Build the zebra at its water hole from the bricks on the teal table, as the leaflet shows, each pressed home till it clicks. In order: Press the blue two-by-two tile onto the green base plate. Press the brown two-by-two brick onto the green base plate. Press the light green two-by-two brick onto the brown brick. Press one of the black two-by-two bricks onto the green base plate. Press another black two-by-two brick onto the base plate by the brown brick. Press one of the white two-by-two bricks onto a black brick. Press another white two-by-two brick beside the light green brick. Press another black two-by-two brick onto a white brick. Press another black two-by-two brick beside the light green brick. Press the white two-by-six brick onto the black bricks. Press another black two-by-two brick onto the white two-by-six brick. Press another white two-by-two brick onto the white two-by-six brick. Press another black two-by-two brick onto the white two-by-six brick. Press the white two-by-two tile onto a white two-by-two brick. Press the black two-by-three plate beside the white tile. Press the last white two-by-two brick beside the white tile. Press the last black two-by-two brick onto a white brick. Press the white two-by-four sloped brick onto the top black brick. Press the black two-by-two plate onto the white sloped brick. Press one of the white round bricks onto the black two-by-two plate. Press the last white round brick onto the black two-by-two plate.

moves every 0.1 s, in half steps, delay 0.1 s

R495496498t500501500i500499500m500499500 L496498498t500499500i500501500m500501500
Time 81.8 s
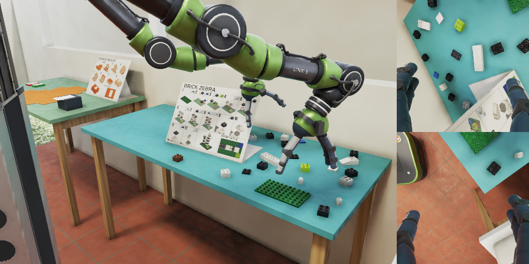C521 R568597437500600500597500524126t500425646i512574647m488574647e506510417 L561593540547588511415548479126t500575645i512426647m488426647e466531516

R495498498501498498500t500509500i500491500m500491500 L490502498500504500500t500491500i500509500m500509500
R495500498501496498500t500512500i500488500m500488500 L481510494503508499500t500488500i500512500m500512500
R495506498503492497500t500511500i500489500m500489500 L459524488507516499500t500489500i500511500m500511500
R496510498505488494500t500510499i500490499m500490499 L434538481512526499500t500489500i500511500m500511500
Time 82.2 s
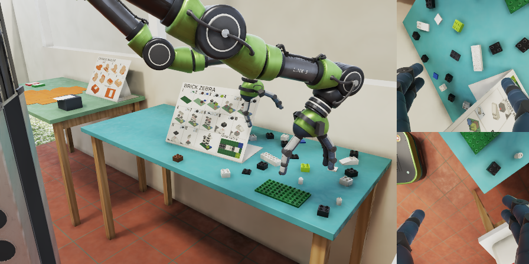C521 R568597436500600500597500525111t500435646i512563647m488563647e506511417 L559594539547588510414548482112t500565646i512436647m488436647e464532516

R495516496508482493500t500511500i500489500m500489500 L409548478515534500500t500489500i500511500m500511500
R495522496509476489500t500511500i500489500m500489500 L390550476518538499500t500489500i500511500m500511500
R496528494510468487500t500512500i500488500m500488500 L379548476519540502500t500489500i500511500m500511500
R496536494512458483500t500511500i500489500m500489500 L373542475521540503500t500489500i500511500m500511500
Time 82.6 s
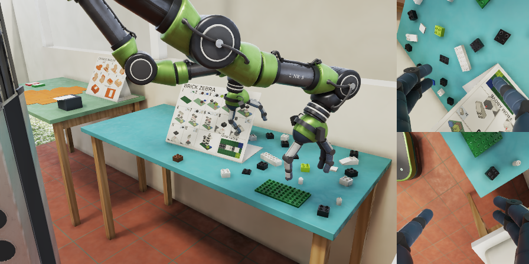C521 R568601436504600505593494535086t500447646i512551647m488551647e504515416 L544602535549587509413549504087t500553646i512449647m488449647e450542512

R492542490513446482500t500511500i500489500m500489500 L370536476520540505500t500489500i500511500m500511500
R485546484511434481500t500511500i500488500m500488500 L370532476519538506500t500489500i500511500m500511500
R477544478509428480500t500503500i500497500m500497500 L368526475517536510500t500498500i500501500m500501500
R470540475506426483500t500515497i500488498m500488498 L368522475517534510500t500490498i500508499m500508499
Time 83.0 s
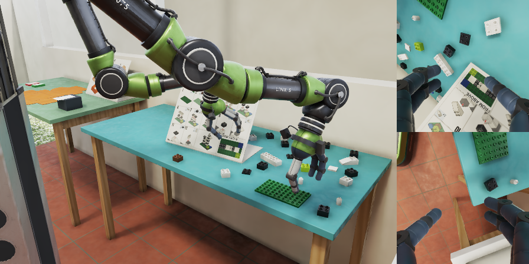C521 R567608435511598515576482563060t500461646i512538647m488538647e495525414 L523609531549587507415545529061t500540646i512461647m488461647e428552506

R463532470502428486500t500502500i500499500m500499500 L367518474515534511500t500496500i500504500m500504500
R458526468499430488500t500514497i500489498m500489498 L367516474514534513500t500495500i500505500m500505500
R457520465495434491500t500498501i500500501m500500501 L368514475513534515500t500492499i500506499m500506499
R455516464492440494500 L369512473513534515500t500481495i500514497m500514497
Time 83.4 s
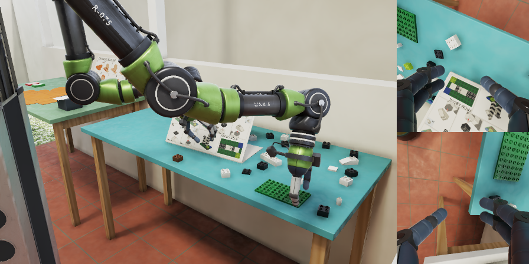C521 R561614430511597522541475588043t500470644i512531646m488531646e482537410 L500612527544590505421535550052t500535646i512466647m488466647e406555502

R456510462489446495500i500503501m500503501 L369508473510532516500t500501500i500501500m500501500
R456506462488450497500 L367506473510532518500
R456502460488452497500 L367504474510532518500
R457498459486454498500 L368504475509532519500
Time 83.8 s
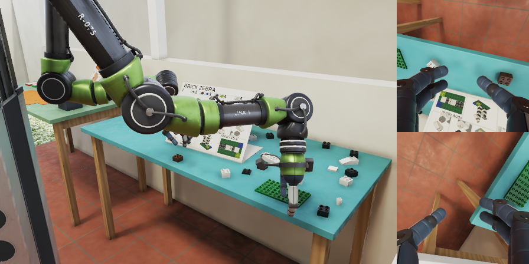C521 R554616424507598519510480597049t500466645i512532647m488532647e471545406 L477613522536593503429524567045t500531645i512469646m488469646e386554500

R457496459485458500500 L368504477507532519500
R459494459484460501500 L367502479506532520500i500499500m500499500
R462494463484464501500 L367500483505532522500
R466492465484468501500 L369498484503532523500
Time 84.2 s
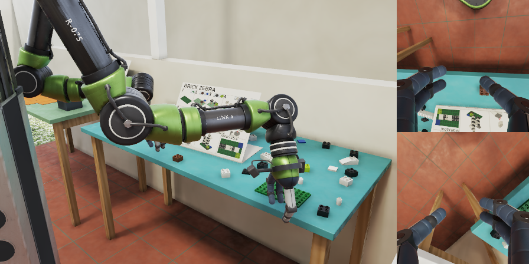C521 R547615416502599512485488598049t500466645i512533647m488533647e461549403 L455614518525597502441514580049t500534645i512468646m488468646e367548500

R468492468487472500500 L367496488503532523500
R474492471488476501500 L366496490502532525500
R478492477490482502500 L371496494503530523500
R482492481491486500500 L380494498503528523500
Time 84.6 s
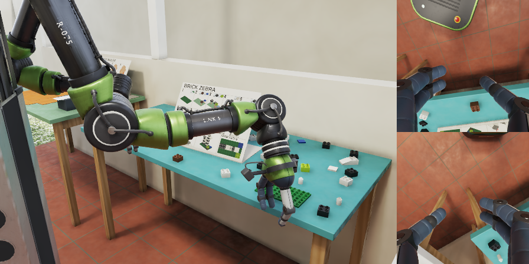C521 R542614411500600504469496595049t500466645i512533647m488533647e454552401 L432614516512599500456505590049t500534645i512467646m488467646e351539503

R487494485493488501500 L401494501502522519500
R490496489 L427494502500516515500
R494498493497496501500 L455496502500510509500
L478498501
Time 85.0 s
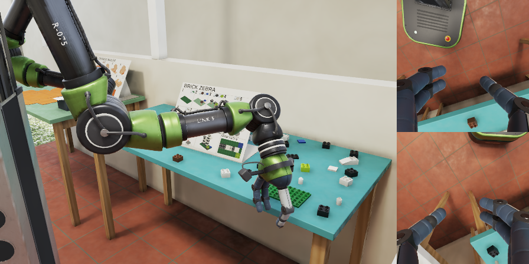C521 R540613408499600501463499593049t500466645i512533647m488533647e451552400 L416613516502600500467501594049t500534645i512467646m488467646e340530509

hold
hold
hold
R498498499
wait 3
L496500498
B505501504
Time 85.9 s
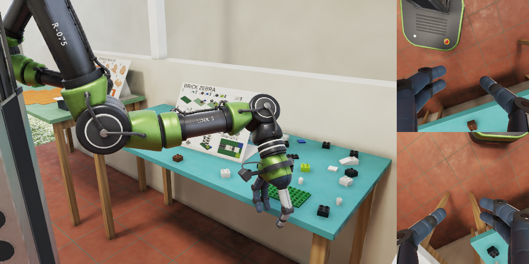C521 R540613408499600500463500593049t500466645i512533647m488533647e451553400 L414613517500600500469500595049t500534645i512467646m488467646e338528510

B512504510
L502500501 B521507516
L505500503499500502500 B529510522
B537512529
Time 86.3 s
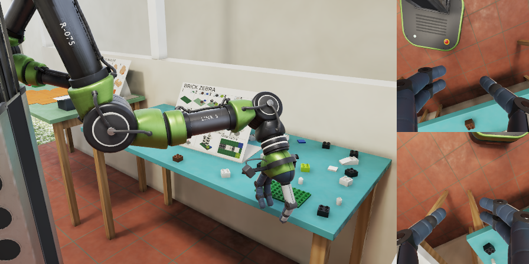C521 R544613414500600500460499592049t500466645i512533647m488533647e456553404 L415613519500600500467500594049t500534645i512467646m488467646e341528511

B543515534
B549517539
B554519543
B558520547
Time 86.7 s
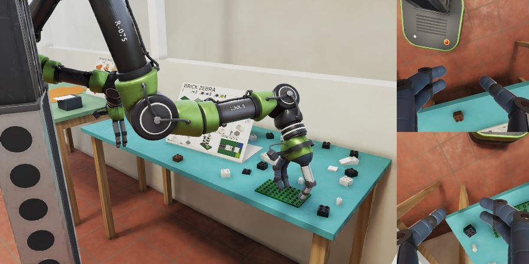C521 R559613434499600500453500588049t500466645i512533647m488533647e475553420 L422613529499600500459500591049t500534645i512467646m488467646e350528516

B561522549
B564523551
B565523551
B564523551
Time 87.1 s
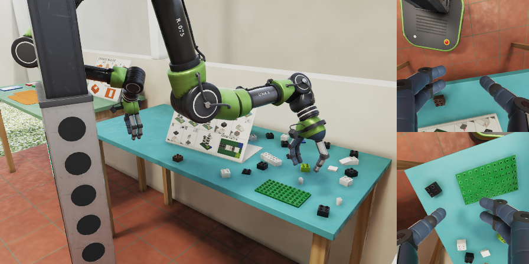C521 R583613477499600500440500580049t500466645i512533647m488533647e500553447 L433613549499600500445500584049t500534645i512467646m488467646e362528524

B563523551
B561522549
B558520546
B553518543
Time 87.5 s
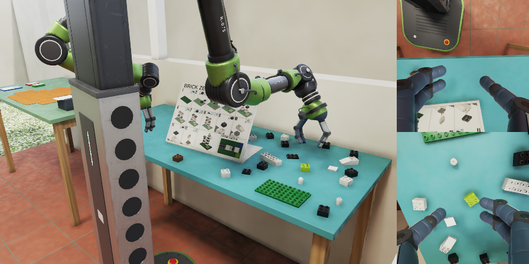C521 R600613521499600500429500570049t500466645i512533647m488533647e521553478 L441613570499600500434500575049t500534645i512467646m488467646e374528534

B548516539
B542514534
B536512528
B528510522
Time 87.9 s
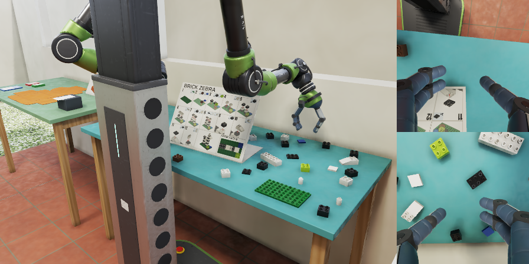C521 R608613556499600499421500561049t500466645i512533647m488533647e535553504 L444613586499600499425500567049t500534645i512467646m488467646e382528543

B520507515
B511504509
hold
hold
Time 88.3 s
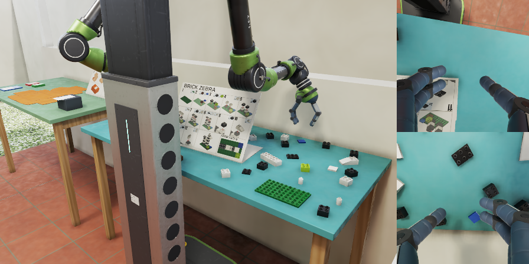C521 R610613572499600499418500557049t500466645i512533647m488533647e539553516 L445613594499600499422500563049t500534645i512467646m488467646e385528547

hold
L502500499
hold
hold
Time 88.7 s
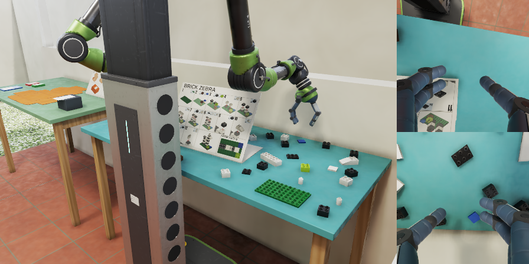C521 R609613571499600500418500557049t500466645i512533647m488533647e539553516 L444613593500600500422500563049t500534645i512467646m488467646e385528547

hold
hold
hold
R500490504500496500500t500503500i500497500m500497500
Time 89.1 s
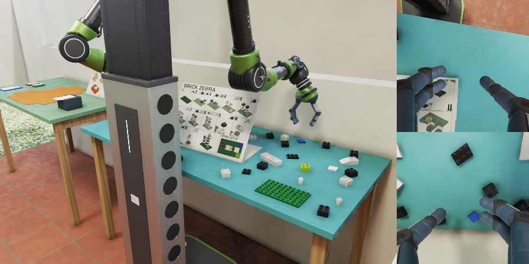C521 R610613572499600500418500557049t500466645i512533647m488533647e539553517 L445613593499600500422500563049t500534645i512467646m488467646e386528547

R504486514500490500500
R512494537500478500500t500512497i500491498m500491498
R519510559502468499500t500504499i500497499m500497499
R524528575502460499500t500500501i500499500m500499500
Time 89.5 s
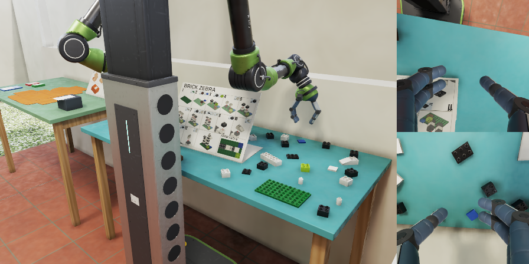C521 R610612574499600499415500553042t500470645i512529646m488529646e540552518 L445613593499600500422500563049t500534645i512467646m488467646e385528547

R526540578502456499500i500502501m500502501
R524552575502454499500t500497501i500502501m500502501
R521560567502452499500
R515568554502454499500
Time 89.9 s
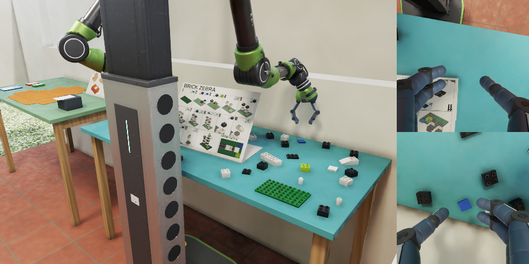C521 R614617585499600500406500534040t500471646i512528646m488528646e545549526 L445613593499600500422500563049t500534645i512467646m488467646e385528547

R513572539502458499500
R508564523502468499500
R504550510502478499500
R499528503502488499500
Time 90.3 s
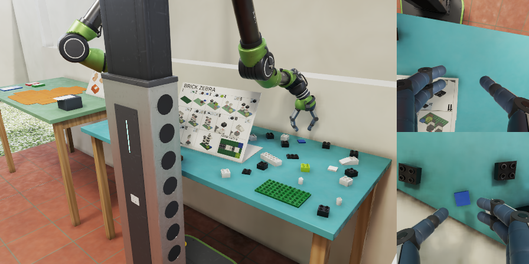C521 R617630595499600499400500506042t500470646i512529647m488529647e550546532 L445613593499600500422500563049t500534645i512467646m488467646e385528547

R499512498502494499500
hold
hold
hold
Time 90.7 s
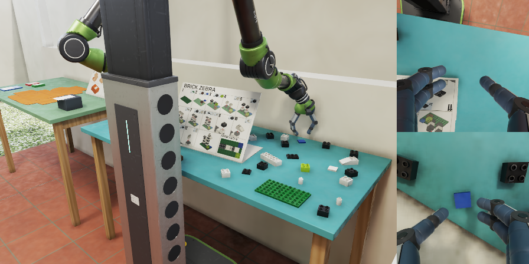C521 R617633596500600500400500500042t500470646i512529647m488529647e551546533 L445613593499600500422500563049t500534645i512467646m488467646e385528547

hold
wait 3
R499512498t500497500i500503500m500503500
R498526501
R498536501i500503500m500503500
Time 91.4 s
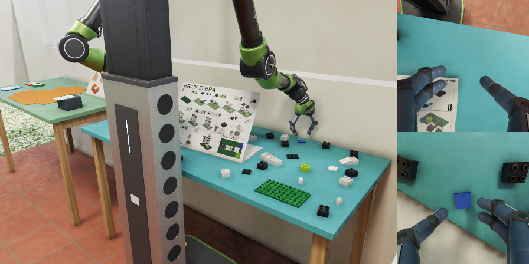C521 R617635596500600500400500500044t500469646i512530647m488530647e551545533 L445613593499600500422500563049t500534645i512467646m488467646e385528547

R498532501
R499522498
hold
hold
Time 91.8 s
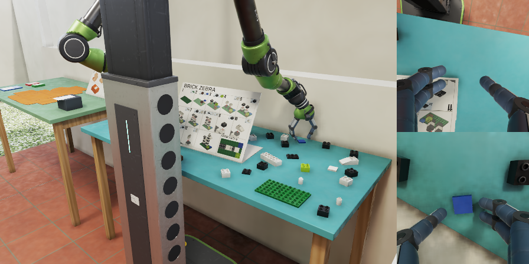C521 R617640596500600500400500500047t500467646i512532647m488532647e553544536 L445613593499600500422500563049t500534645i512467646m488467646e385528547

hold
hold
R499504498
R499508498
R499510498
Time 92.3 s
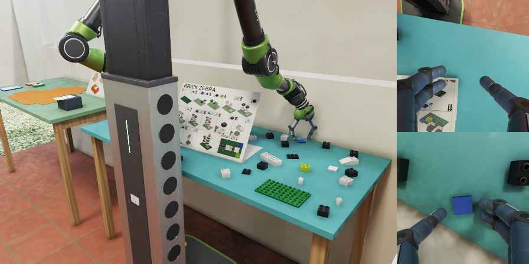C521 R617640596500600500400500500048t500467646i512532647m488532647e553543536 L445613593499600500422500563049t500534645i512467646m488467646e385528547

R499510498
R499508498
hold
R499502498
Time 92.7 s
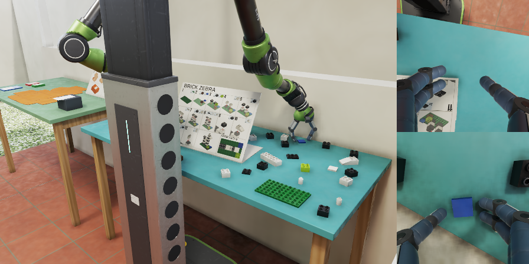C521 R617642596500600500400500500048t500467646i512532647m488532647e554542537 L445613593499600500422500563049t500534645i512467646m488467646e385528547

R499502498
R499504498
hold
R501504497
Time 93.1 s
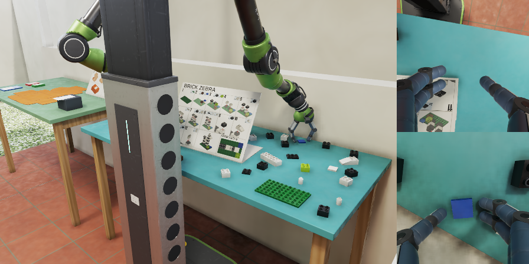C521 R617643596500600500400500500048t500467646i512532647m488532647e554542538 L445613593499600500422500563049t500534645i512467646m488467646e385528547

hold
R499498498
hold
hold
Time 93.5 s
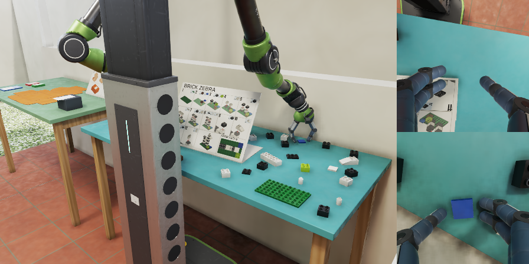C521 R617643596500600500400500500048t500467646i512532647m488532647e555542538 L444613593500600500422500563049t500534645i512467646m488467646e385528547

hold
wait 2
R501496497t500503500i500497500m500497500
R501492497t500505500i500495500m500495500
Rt500505500i500495500m500495500
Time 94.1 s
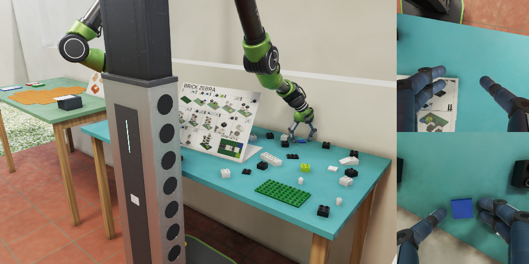C521 R617643596500600500400500500047t500468646i512532647m488532647e554542538 L445613593499600500422500563049t500534645i512467646m488467646e385528547

R500494496t500505500i500495500m500495500
Rt500505500i500495500m500495500
Rt500505500i500495500m500495500
Rt500505500i500495500m500495500
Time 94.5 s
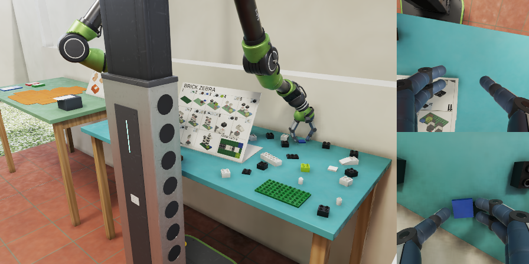C521 R617642596500600500400500500035t500474646i512526647m488526647e554543537 L445613593499600500422500563049t500534645i512467646m488467646e385528547

Rt500505500i500495500m500495500
Rt500505500i500495500m500495500
Rt500505500i500495500m500495500
Rt500505500i500495500m500495500
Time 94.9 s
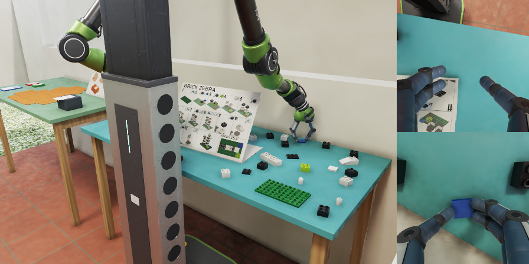C521 R617642596500600500400500500023t500480646i512520647m488520647e554543537 L445613593499600500422500563049t500534645i512467646m488467646e385528547

Rt500505500i500495500m500495500
Rt500505500i500495500m500495500
Rt500505500i500494500m500494500
Rt500507497i500495498m500495498
Rt500518490i500485493m500485493
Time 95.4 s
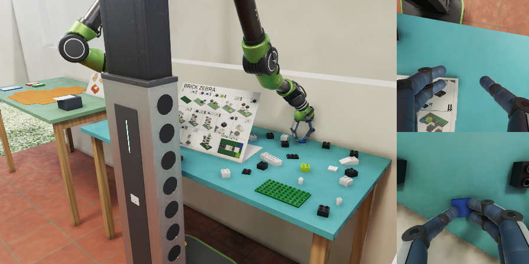C521 R617641596500600500400500500014t500484647i512516648m488516648e554543537 L444613593500600500422500563049t500534645i512467646m488467646e385528547

Rt500529482i500477488m500477488
R499498498t500532481i500474487m500474487
R500490500
R500480500
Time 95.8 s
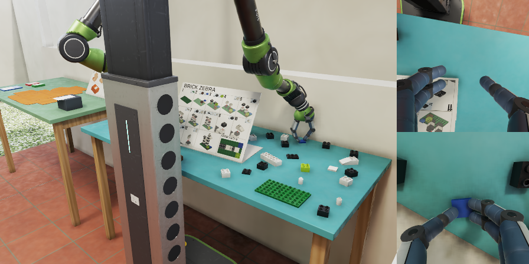C521 R617642596500600500400500500014t500485645i512516647m488516647e554543537 L445613593499600500422500563049t500534645i512467646m488467646e385528547

R495468489502502499500
R485460469500510500500
R474458441500518500500
R464462414501528502500
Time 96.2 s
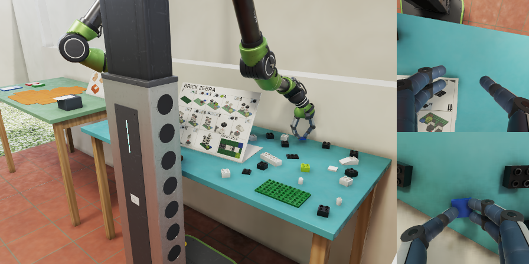C521 R617637594500600500400500502014t500485645i512516647m488516647e551546532 L445613593499600500422500563049t500534645i512467646m488467646e385528547

R457472390501532502500
R454480378499536503500
R449486374499536503500
R445490376499536503500
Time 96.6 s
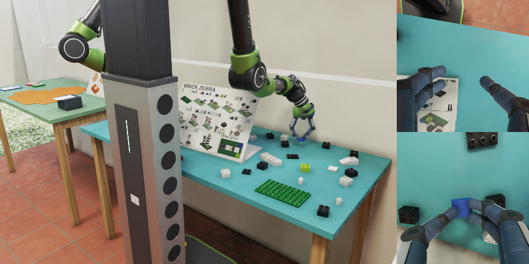C521 R609632575499600501402499522014t500485645i512516647m488516647e540552517 L445613593499600500422500563049t500534645i512467646m488467646e385528547

R437492379499536503500
R432494385498538501500
R422494391498538501500
R414496398500538500500
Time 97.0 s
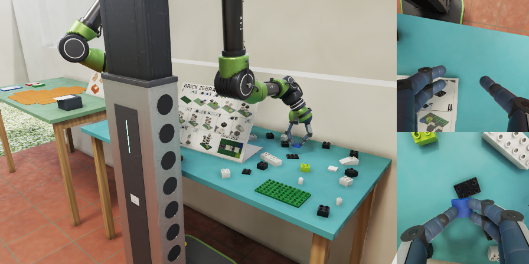C521 R598630555499600501410498543014t500485645i512516647m488516647e527555502 L445613593499600500422500563049t500534645i512467646m488467646e385528547

R408498411501536502500
R407502428501534502500
R420508451499528503500
R443516470499522503500
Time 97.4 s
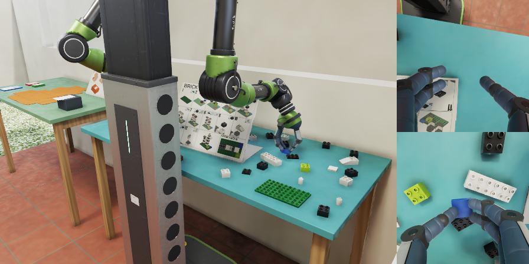C521 R583630540499600503421497561014t500485645i512516647m488516647e515554489 L444613593500600500422500563049t500534645i512467646m488467646e385528547

R468518487
R487514494
R494506499498502501500
hold
